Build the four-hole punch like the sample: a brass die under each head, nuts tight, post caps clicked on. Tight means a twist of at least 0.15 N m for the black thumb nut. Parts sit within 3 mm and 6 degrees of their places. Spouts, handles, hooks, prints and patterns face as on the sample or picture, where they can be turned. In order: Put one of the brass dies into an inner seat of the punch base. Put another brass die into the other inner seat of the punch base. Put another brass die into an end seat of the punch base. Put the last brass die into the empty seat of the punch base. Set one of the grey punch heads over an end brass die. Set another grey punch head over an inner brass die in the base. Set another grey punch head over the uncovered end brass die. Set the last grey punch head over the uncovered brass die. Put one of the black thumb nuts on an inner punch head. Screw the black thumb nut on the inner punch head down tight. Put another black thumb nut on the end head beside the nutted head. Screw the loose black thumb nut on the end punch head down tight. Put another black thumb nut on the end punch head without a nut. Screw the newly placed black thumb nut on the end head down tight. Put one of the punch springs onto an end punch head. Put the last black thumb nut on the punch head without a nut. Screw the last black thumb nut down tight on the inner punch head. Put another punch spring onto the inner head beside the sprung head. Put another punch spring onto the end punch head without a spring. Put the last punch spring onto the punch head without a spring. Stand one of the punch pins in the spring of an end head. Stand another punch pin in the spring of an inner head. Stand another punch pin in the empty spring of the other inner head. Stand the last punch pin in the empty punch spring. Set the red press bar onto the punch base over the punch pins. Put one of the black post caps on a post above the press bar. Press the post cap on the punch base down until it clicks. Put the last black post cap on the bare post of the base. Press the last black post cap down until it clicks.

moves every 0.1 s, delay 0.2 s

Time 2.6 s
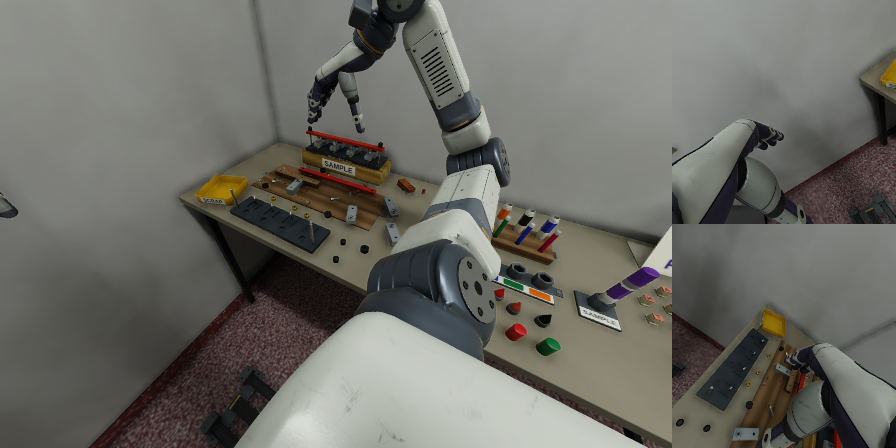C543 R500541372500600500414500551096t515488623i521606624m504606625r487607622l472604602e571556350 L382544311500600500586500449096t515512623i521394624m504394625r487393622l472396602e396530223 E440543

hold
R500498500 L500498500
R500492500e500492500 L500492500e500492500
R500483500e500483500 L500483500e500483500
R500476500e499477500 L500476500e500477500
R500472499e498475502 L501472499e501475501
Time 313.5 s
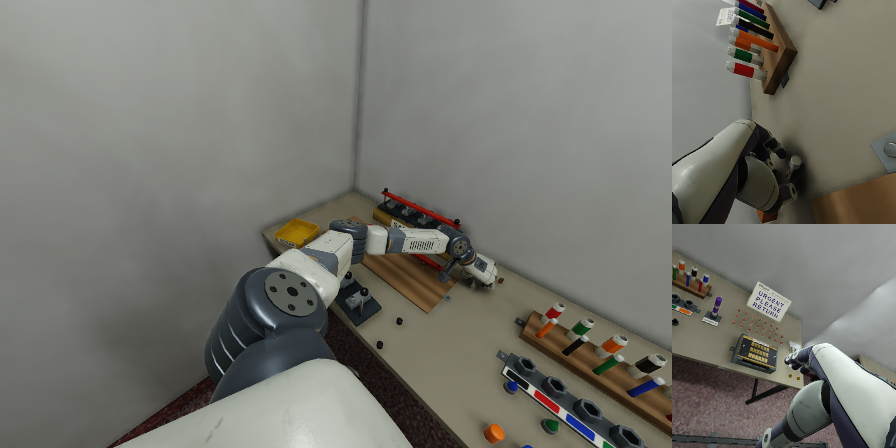C536 R614543140500600500592500539096t515488623i521606624m504606625r487607622l472604602e555558097 L618649372530587540420500561018t515474624i515425624m507456573r490459563l479461559e507590355 E567536

Li500504500
Li500505500
Li500505500
Lt501497500i501504500r500500499
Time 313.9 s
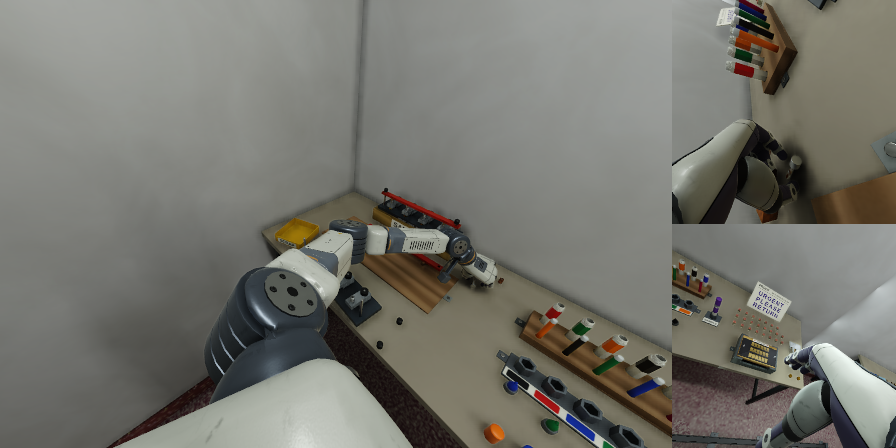C536 R614543140500600500592500539096t515488623i521606624m504606625r487607622l472604602e554558097 L618649372530587540420500561016t515474624i515429625m507457574r490459566l479461559e507590355 E567536

Lt501494499i501505499m500500497r500500497l500500498
Lt501493499i501505499l500500497
Lt500502500i500501500m499500501r500500501l500500501
Li499498501l500500502
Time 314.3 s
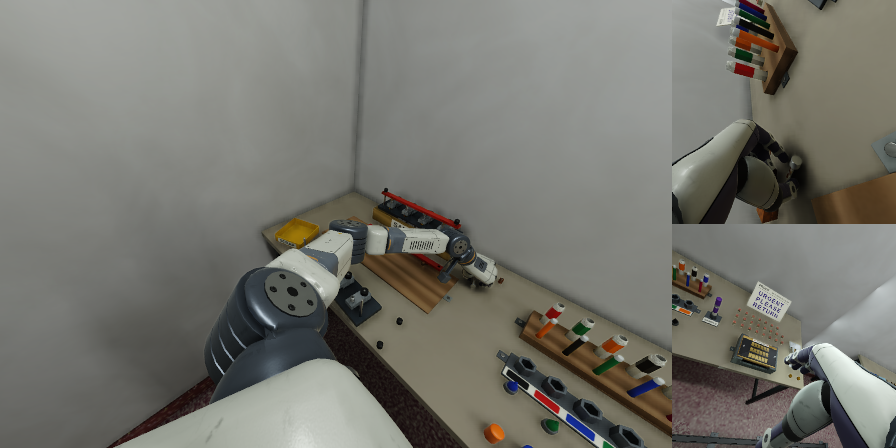C536 R614543140500600500592500539096t515488623i521606624m504606625r487607622l472604602e555558097 L618649372530587540420500561009t516469623i516434625m507456572r491459564l479461558e507590355 E567536

hold
Lt500502501m500500501
L500497500i500499500
L500491500
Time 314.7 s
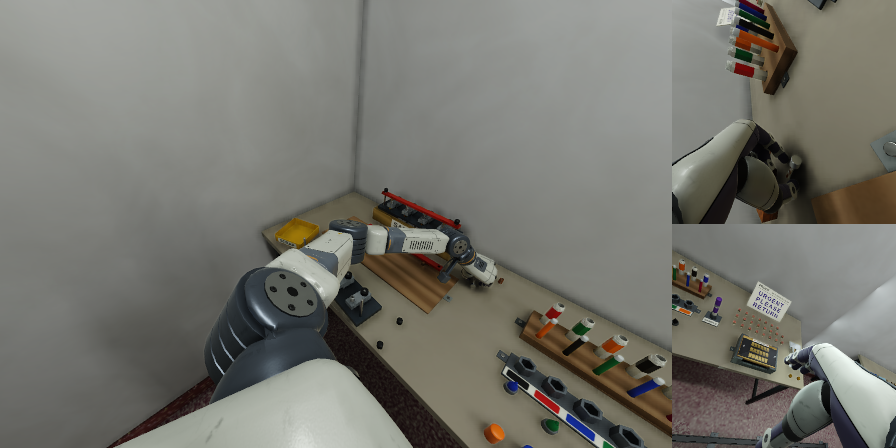C536 R614543140500600500592500539096t515488623i521606624m504606625r487607622l472604602e555558097 L618649372530587540420500561014t515473624i515433626m506457574r491459566l479461560e507589355 E567536

L500486499503500498500
L499485497508499494500
L497488495511498491500i500501500
L495492493512497491500
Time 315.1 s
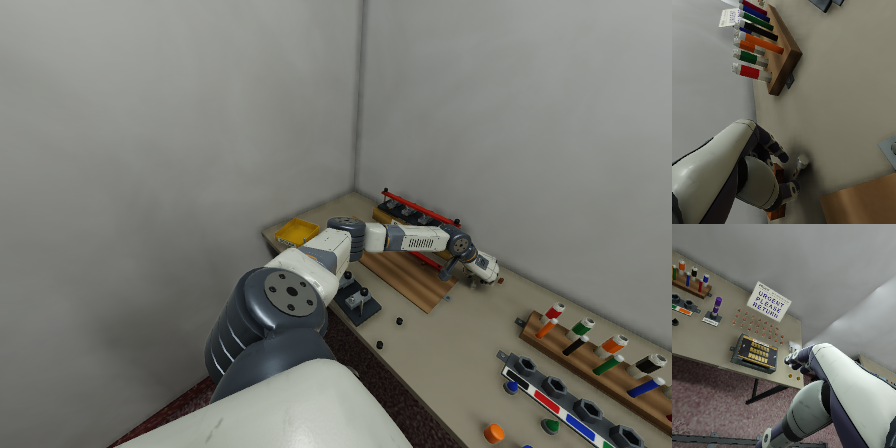C536 R614543140500600500592500539096t515488623i521606624m504606625r487607622l472604602e554558097 L617644372533583545420499560014t515473625i515432625m506457574r491459566l479461560e504588356 E567536

L495496491512498491500
L495499490511499492500
L495500491509499493500
L496500493506499495500
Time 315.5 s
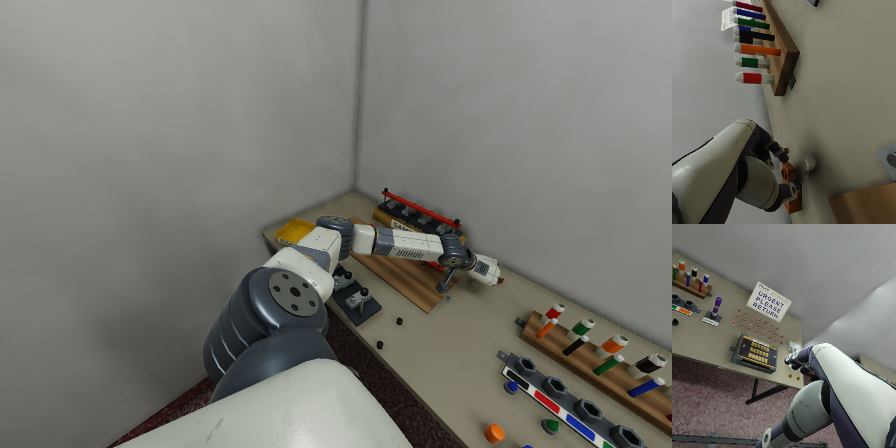C536 R614543140500600500592500539096t515488623i521606624m504606625r487607622l472604602e554558097 L616642369541570558418500558014t515474625i515433626m506457574r491459566l479461560e497590357 E567536

L498501496504499498500
hold
hold
L500501500
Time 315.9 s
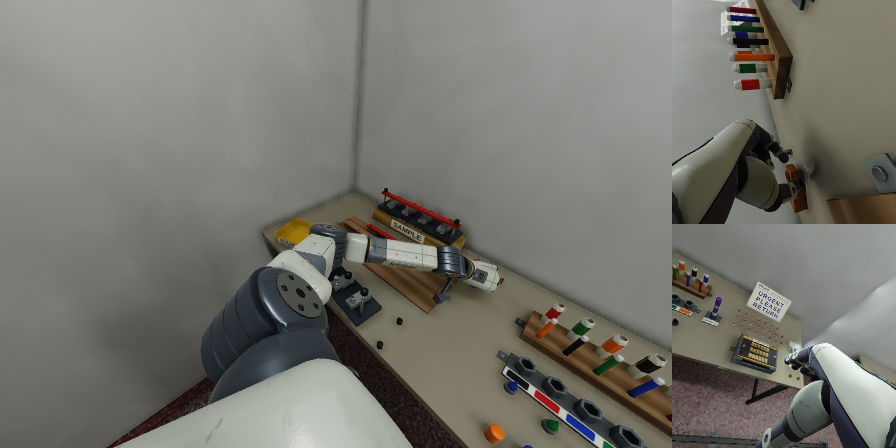C536 R614543140500600500592500539096t515488623i521606624m504606625r487607622l472604602e555558097 L615641367543565563418500557014t515474625i515433626m506457574r491459566l479461560e495594356 E567536

hold
L499501500
L500506501
L500512502500501499500
L500516502
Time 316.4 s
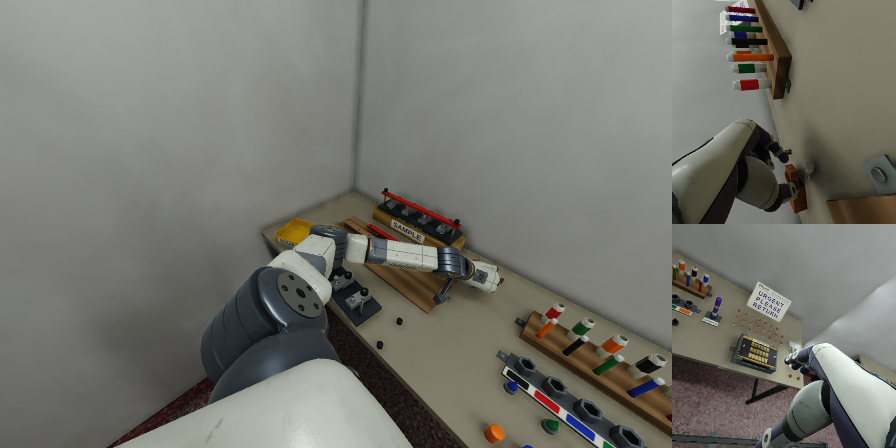C536 R614543140500600500592500539096t515488623i521606624m504606625r487607622l472604602e555558097 L615642367543565563418500557014t515474625i515433626m506457574r491459566l479461560e495594355 E567536

L499515502500501500500t500494500i500505500
L500512501
L500508500t500494500i500506500
L500504499t500495500i501506500
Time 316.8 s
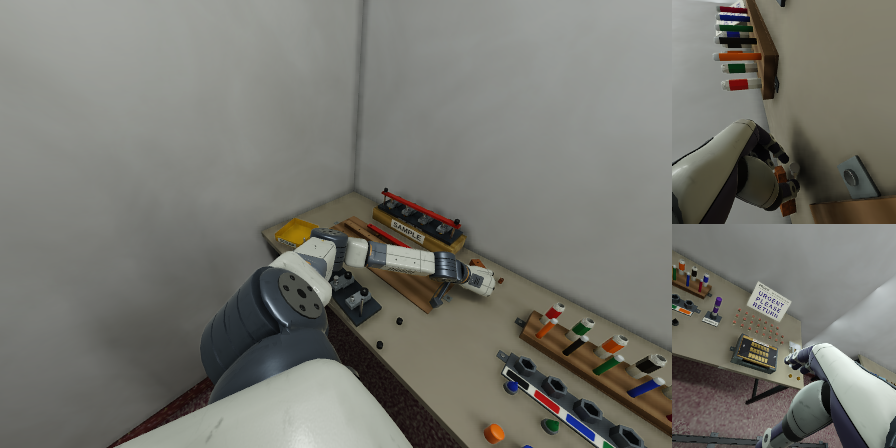C536 R614543140500600500592500539096t515488623i521606624m504606625r487607622l472604602e554558097 L614648368544564562418500558008t515469625i515436626m506457574r491459566l479461560e495596354 E567536

Lt500495500i501506500
Lt500499500i500503500
L500501500t501493497i501507497m500500499l500500499
Lt501486495i502513495m500500497r499500497l500500497
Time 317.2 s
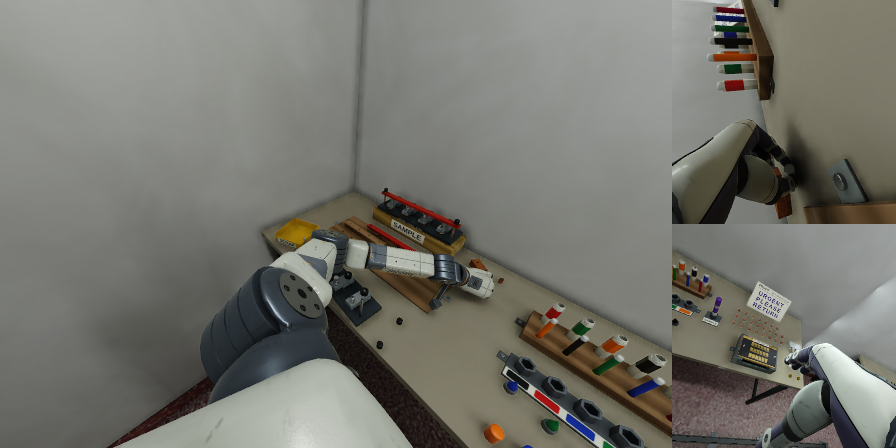C536 R614543140500600500592500539096t515488623i521606624m504606625r487607622l472604602e555558097 L615649368544564562418500558004t515467625i516440626m506457574r491459566l479461560e495597354 E567536

Lt502482493i503517493l501500497
Lm500500497r500500497
L500496500m500500497r500500497l501499498
L500488500m500500497l501499498
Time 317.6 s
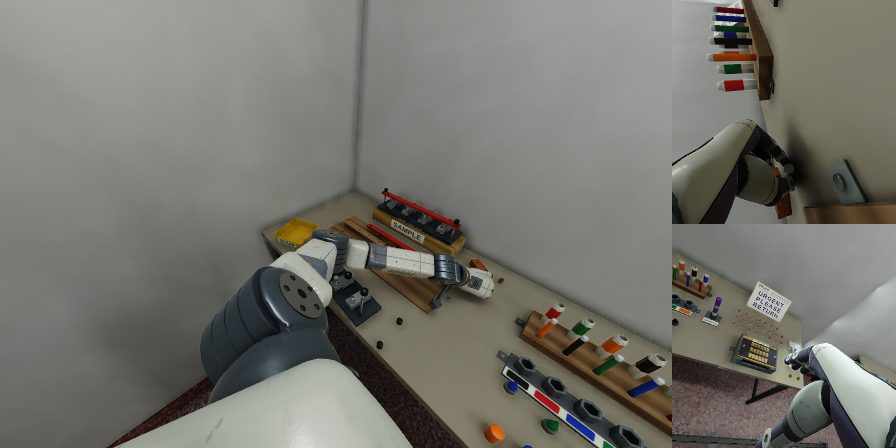C536 R614543140500600500592500539096t515488623i521606624m504606625r487607622l472604602e554558097 L615649368544564562418500558001t515465624i516441625m506457571r490459563l479461557e495597354 E567536

L497475500498500501500m500500497r500500497l500500498
L492461499495499503500m500500497r500500497l500500498
L482454498492498506500
L471459495489498508500t502484495m500500497r500499497l500499498
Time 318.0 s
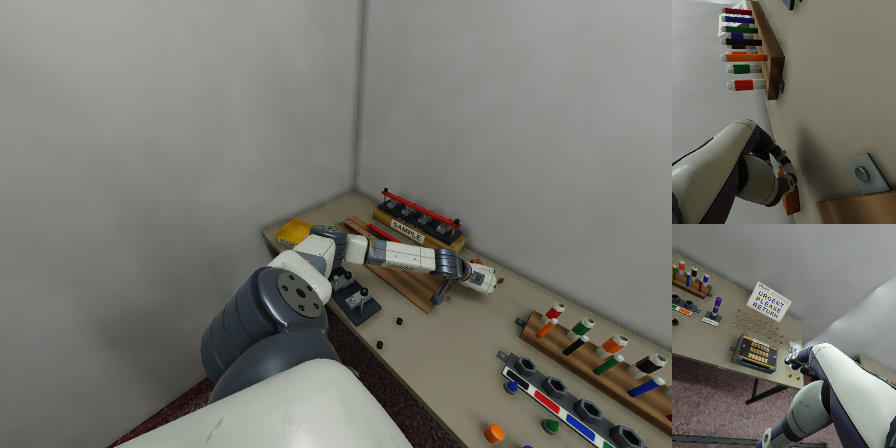C536 R614543140500600500592500539096t515488623i521606624m504606625r487607622l472604602e554558096 L613640367543567561418500557002t515465624i516441625m506456568r490460560l479460554e493591357 E567536

L462466494487498509500
L458475494486498509500m500500497l500499498
L458481494485498509500
L458486494484498510500m500499498r500499499l500499499
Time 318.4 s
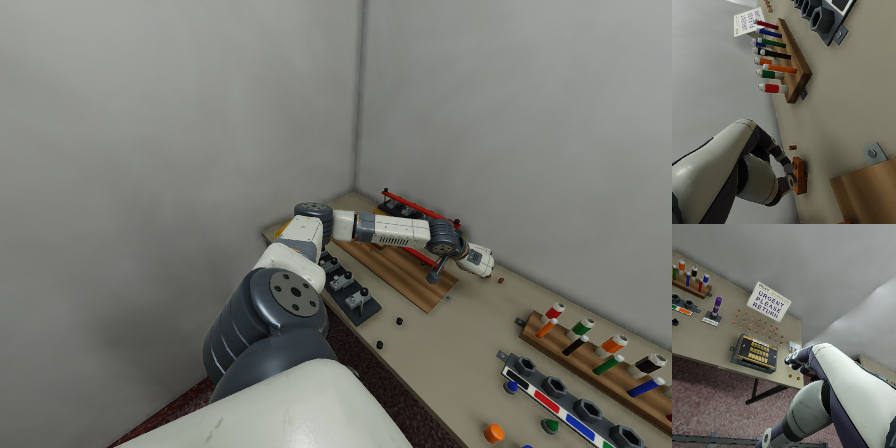C536 R614543140500600500592500539096t515488623i521606624m504606625r487607622l472604602e555558097 L599626365533581549416500555002t515465624i516441625m506456565r490459557l478459552e483579362 E567536

L460489494484498510500
L460491494483497511500
L461493494483497510500
L461495495483497510500
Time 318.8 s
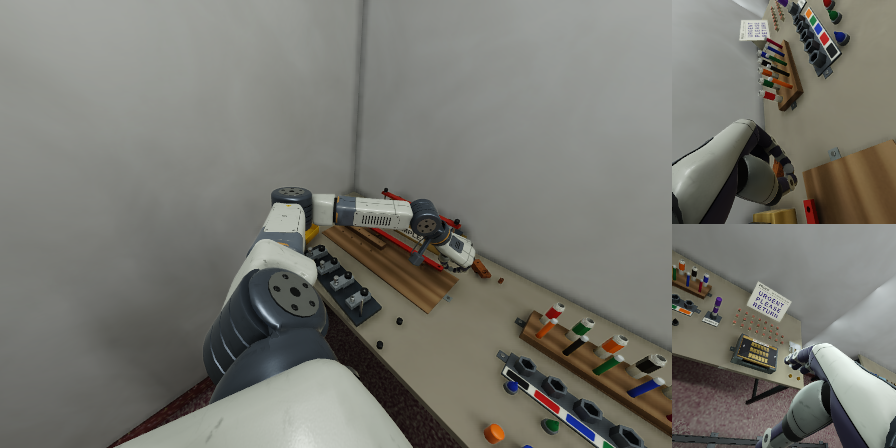C536 R614543140500600500592500539096t515488623i521606624m504606625r487607622l472604602e554558097 L581622361519593531415500552002t515465624i516441625m506455563r490458556l478458551e471570364 E567536

L462496495483498510500
L462497495483498510500
L461497495483497509500
L461498495483497509500
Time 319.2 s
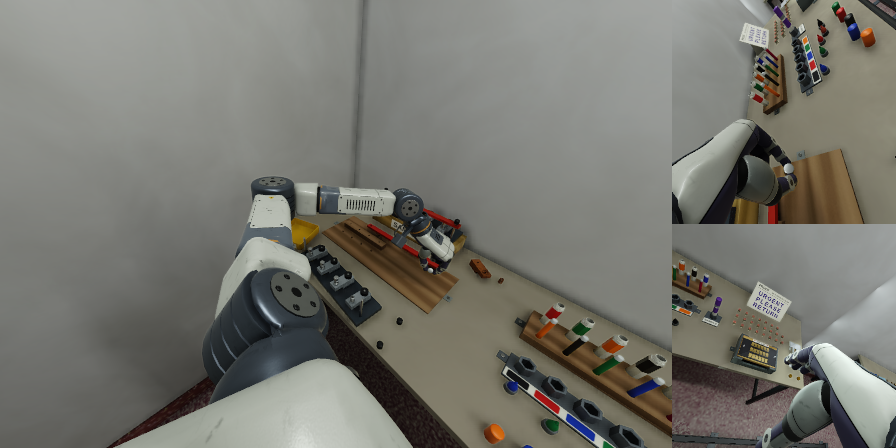C536 R614543140500600500592500539096t515488623i521606624m504606625r487607622l472604602e554558097 L565620358505600508413500549002t515465624i516441625m506455563r490458556l478458551e462564363 E567536

L461499495483498509500
L459500495483498509500
L457501495484498509500
L455502494484498509500
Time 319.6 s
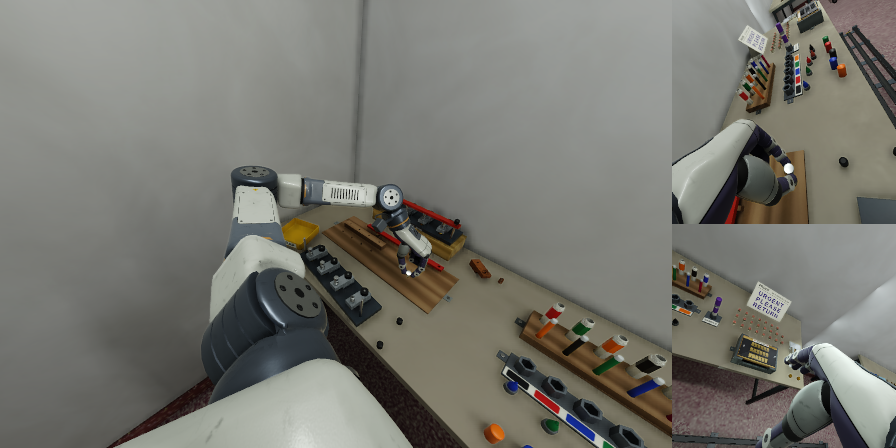C536 R614543140500600500592500539096t515488623i521606624m504606625r487607622l472604602e554558097 L548619355492598484411501546002t515465624i516441625m506455563r490458556l478458551e453556360 E567536

L453503493484498508500
L451504492485497507500e480481489
L452506492487498506500
L457507493490499505500
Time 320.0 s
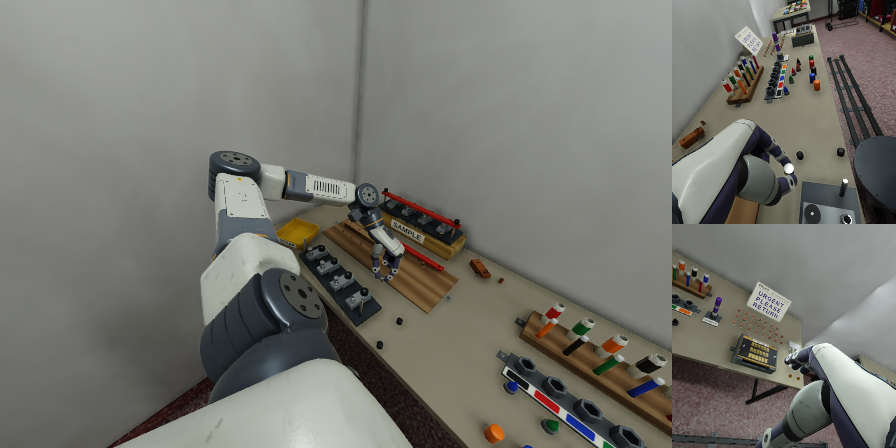C536 R614543140500600500592500539096t515488623i521606624m504606625r487607622l472604602e554558097 L527620352482591462410500543002t515465624i516441625m506455563r490458556l478458551e445547356 E567536

L466509494493499504500
L480510496496500502500
L491508498498500501500
L497504500
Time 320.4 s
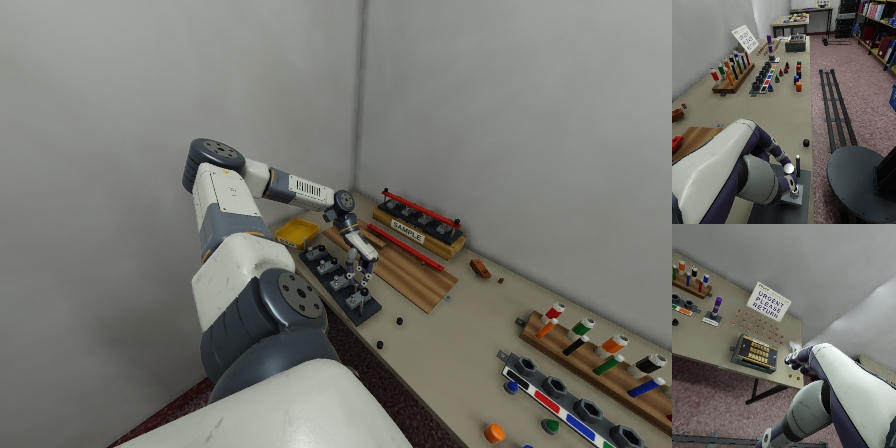C536 R614543140500600500592500539096t515488623i521606624m504606625r487607622l472604602e555558097 L513623349479585452409500541002t515465624i516441625m506455563r490458556l478458551e440543353 E567536

hold
hold
Lt503483494r499499499
hold
L501502501499500499500
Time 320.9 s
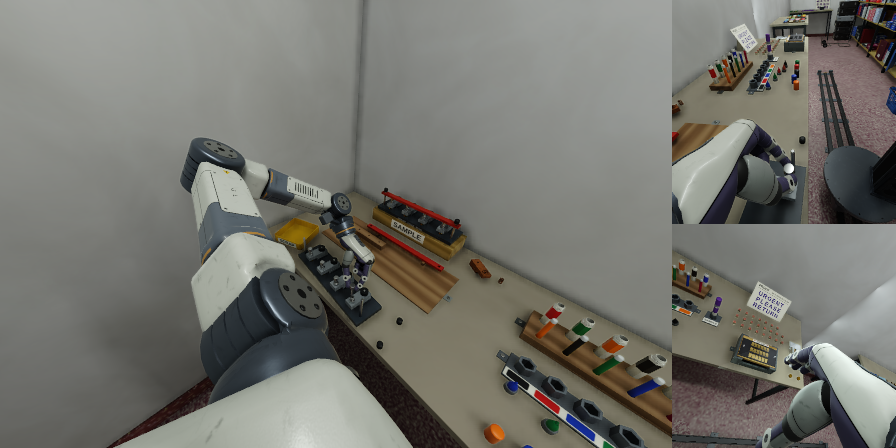C536 R614543140500600500592500539096t515488623i521606624m504606625r487607622l472604602e555558097 L512624349478585452409500541002t515465624i516441625m506455563r490458556l478458551e440543353 E567536

L501504501498500498500
L501505501498500499500
L500505501
L500506500
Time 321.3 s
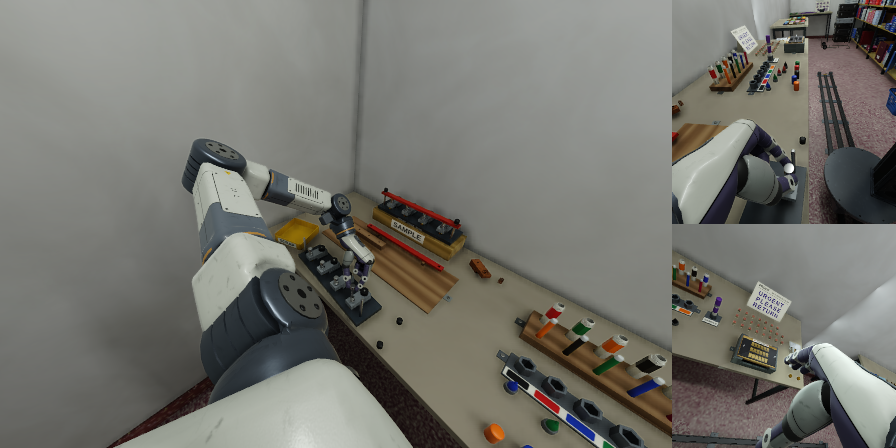C536 R614543140500600500592500539096t515488623i521606624m504606625r487607622l472604602e555558097 L512625349480584450409502541002t516465624i516441625m506455563r490457556l478458551e441544354 E567536

L500506499
L500506499
L500506500
L500506500
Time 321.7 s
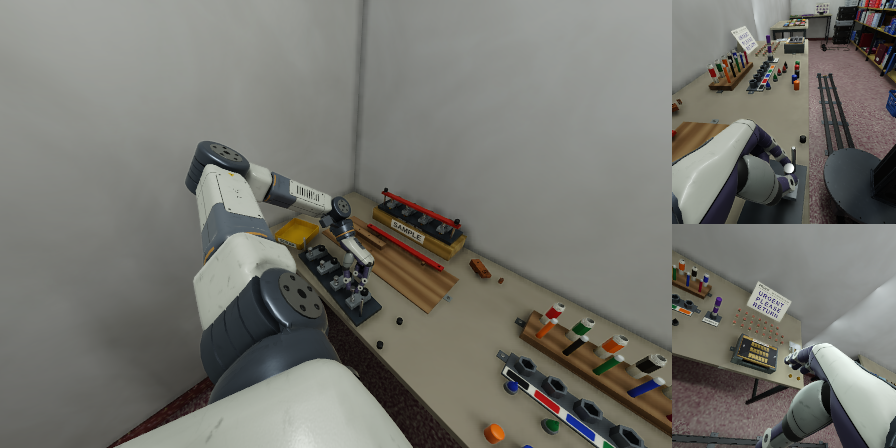C536 R614543140500600500592500539096t515488623i521606624m504606625r487607622l472604602e555558097 L513628349479584450409502541002t516465624i516441625m506455563r490457556l478458551e442545355 E567536

L500506500
L499506500
L500505501
L500503501
